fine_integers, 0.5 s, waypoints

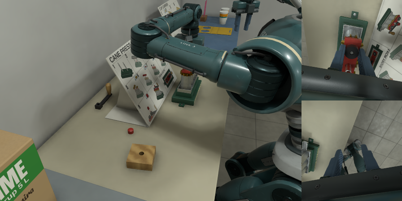R 371 -341 250, 1 0 -100, -51 -86 -1, 41. L 412 12 166, 0 0 -100, 93 37 0, 28. Base. Camera -116 742 570, 60 -58 -55, -71 -71 -2
37052,-34134,25046,-30258,8240,-83,4066,41238,1155,16591,-17551,-26022,-52,2805,0,0,0

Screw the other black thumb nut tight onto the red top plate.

37046,-34127,25056,-30258,8238,-91,4066,41191,1107,16703,-17528,-26037,-53,4082,12,-11,0
